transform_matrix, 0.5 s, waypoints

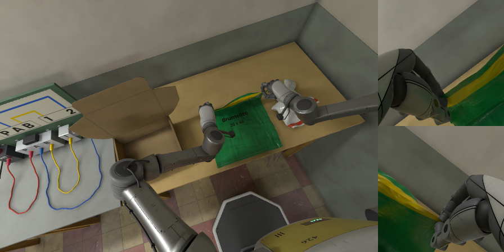R 673 -228 935, 52 7 -85, 84 12 52, 0, tips 19 49 122, 19 61 124, 7 48 68, -11 46 60. L 672 75 936, 52 -7 -85, -84 12 -53, 0, tips 19 -48 122, 19 -59 123, 7 -49 67, -12 -47 60. Base. Camera 268 203 1693, 43 -2 -90, -30 -95 -12
right matrix: -0.137 0.844 0.519 0.673 0.991 0.116 0.073 -0.228 0.001 0.524 -0.851 0.935; gripper: 0.000; thumb: 0.019 0.049 0.122; index: 0.019 0.061 0.124; middle: 0.007 0.048 0.068; ring: -0.011 0.046 0.060
left matrix: -0.137 -0.842 0.522 0.672 -0.991 0.117 -0.072 0.075 0.000 -0.527 -0.850 0.936; gripper: 0.000; thumb: 0.019 -0.048 0.122; index: 0.019 -0.059 0.123; middle: 0.007 -0.049 0.067; ring: -0.012 -0.047 0.060
base: 0.000 0.000 0.000

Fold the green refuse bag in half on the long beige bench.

right matrix: -0.137 0.839 0.527 0.665 0.991 0.117 0.072 -0.226 -0.001 0.532 -0.847 0.941; thumb: 0.023 0.077 0.104; index: 0.026 0.031 0.102
left matrix: -0.138 -0.837 0.530 0.664 -0.990 0.117 -0.074 0.077 0.000 -0.535 -0.845 0.941; thumb: 0.021 -0.063 0.115; index: 0.022 -0.047 0.116
base: -0.077 0.006 0.004
